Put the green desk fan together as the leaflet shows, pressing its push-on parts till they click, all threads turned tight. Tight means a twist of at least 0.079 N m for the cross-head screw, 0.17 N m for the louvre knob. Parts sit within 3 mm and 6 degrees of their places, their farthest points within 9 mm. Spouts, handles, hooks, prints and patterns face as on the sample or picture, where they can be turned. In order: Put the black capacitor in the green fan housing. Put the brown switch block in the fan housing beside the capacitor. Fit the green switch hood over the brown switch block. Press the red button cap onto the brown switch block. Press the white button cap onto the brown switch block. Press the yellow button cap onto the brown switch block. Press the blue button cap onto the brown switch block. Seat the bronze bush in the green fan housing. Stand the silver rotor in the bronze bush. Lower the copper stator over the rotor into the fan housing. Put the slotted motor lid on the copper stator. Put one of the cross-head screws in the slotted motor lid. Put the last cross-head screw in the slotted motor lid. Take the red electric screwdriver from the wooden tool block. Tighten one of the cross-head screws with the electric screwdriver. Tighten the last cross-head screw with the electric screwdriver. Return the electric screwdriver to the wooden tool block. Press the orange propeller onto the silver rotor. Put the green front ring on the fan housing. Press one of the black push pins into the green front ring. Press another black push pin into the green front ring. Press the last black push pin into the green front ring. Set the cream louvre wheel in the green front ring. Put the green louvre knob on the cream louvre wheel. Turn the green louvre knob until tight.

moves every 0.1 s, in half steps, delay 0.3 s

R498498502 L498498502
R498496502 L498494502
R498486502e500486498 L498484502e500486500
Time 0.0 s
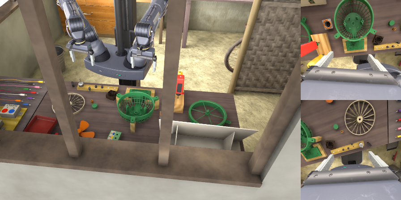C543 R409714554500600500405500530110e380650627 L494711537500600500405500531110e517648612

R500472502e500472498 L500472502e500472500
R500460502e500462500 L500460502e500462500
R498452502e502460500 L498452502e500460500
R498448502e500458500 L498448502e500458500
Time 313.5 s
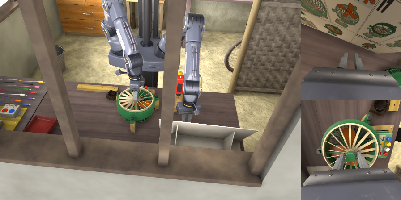C543 R484738509500600500488500599041e455628562 L550752476500600500401500485020e554643537

R498498502500398500500
R500498502500396500500
R498498502500400500500
R498500502500398500500e466518483
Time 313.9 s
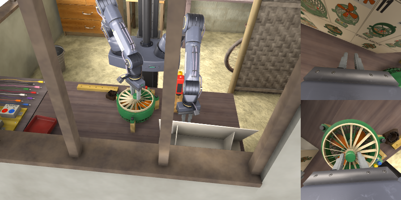C543 R484737509500600500428500570041e450629560 L550752476500600500401500485020e554643537

R498500502500396500500
R498498502500398500500
R500498502500396500500
R500498502500400500500
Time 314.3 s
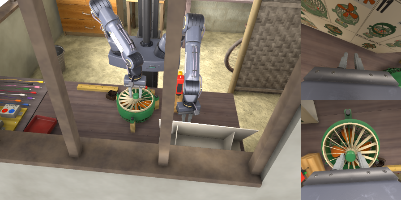C543 R484737509500600500400500500041e443632557 L550752476500600500401500485020e554643537

R498500502500396500500
R498500502500396500500
R498498502500398500500e470526486
R500498502500398500500
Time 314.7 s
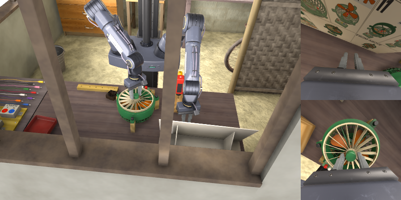C543 R484737509500600500428500430041e437635555 L550752476500600500401500485020e554643537

R498498502500400500500
R500498502500398500500
R498500502500398500500
R498500502500398500500
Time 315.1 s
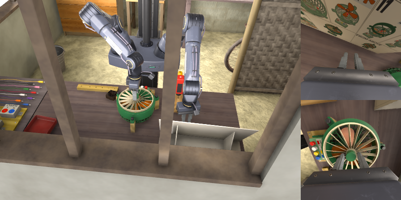C543 R484737509500600500497500400041e431640552 L550752476500600500401500485020e554643537

R498498502500398500500
R500498502500396500500e479530488
R500498502500400500500
R498500502500424500500
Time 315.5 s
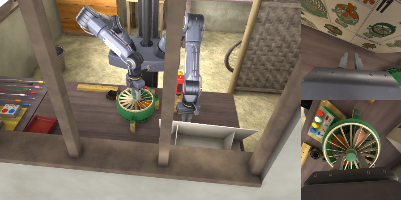C543 R484737509500600500568500426041e427644550 L550752476500600500401500485020e554643537

R498498502500450500500
R500498502500474500500
R500500502
hold
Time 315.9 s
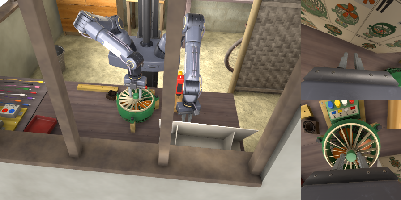C543 R484737509500600500598500482041e423648548 L550752476500600500401500485020e554643538

R498498502500500500484
hold
R500498502
hold
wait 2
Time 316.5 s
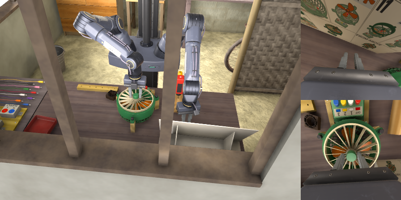C543 R484737509500600500599500489041e422649548 L550752476500600500401500485020e554643538

hold
R498500502500500498493
hold
R498500502500500500500
hold
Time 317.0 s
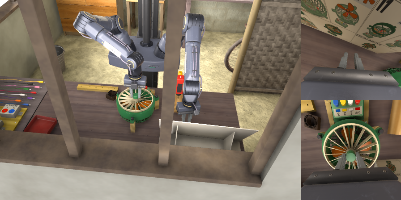C543 R484737509500600500599500489031e423649548 L550752476500600500401500485020e554643538

R498500502500506500500
R498500502500530500500
R498500502500558500500
R500500502500582500500
R500500502500596500500e515484505
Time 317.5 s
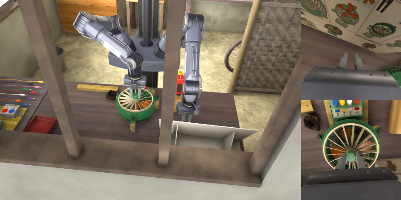C543 R484737509500600500598500480031e423648548 L550752476500600500401500485020e554643537

R500500502500602500500
R498500502500602500500
R498500502498602500500
R498500502500604500500e520484506
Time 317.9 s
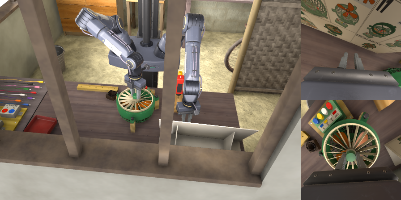C543 R484737509500600500570500429031e425645550 L550752476500600500401500485020e554643537

R500500502500602500500
R500500502500604500500
R498500502500604500500
R498500502500604500500
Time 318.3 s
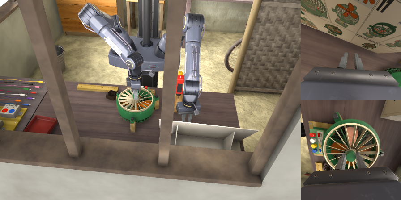C543 R484737509500600500501500400031e429641552 L550752476500600500401500485020e554643537

R498500502500602500500e522488506
R498500502500602500500
R498500502500602500500
R498500502500604502500
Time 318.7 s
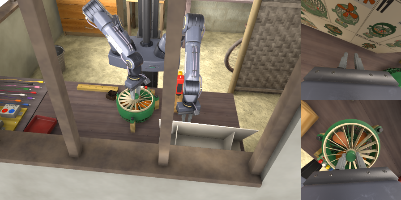C543 R484737509500600500430500428031e435636554 L550752476500600500401500485020e554643537

R500500502500604500500
R500500502500602500500
R498500502500602500500
R498500502500600500500e526492509
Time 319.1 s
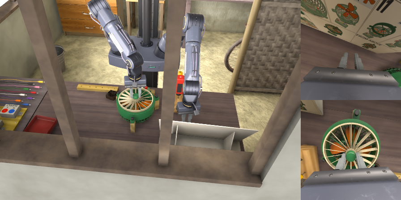C543 R484737509500600500400500507031e442632557 L550752476500600500401500485020e554643537

R498500502500602502500
R498500502500602500500
R498500502500604500500
R498500502500602502500
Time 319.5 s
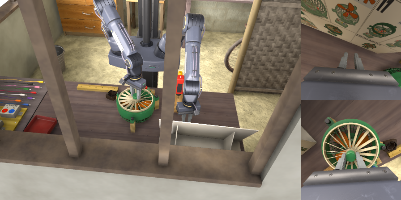C543 R484738509500600500426500568031e447630559 L550752476500600500401500485020e554643537

R500500502500602502500
R500500502500598500500e530498508
R498500502500576500500
R498500502500550500510
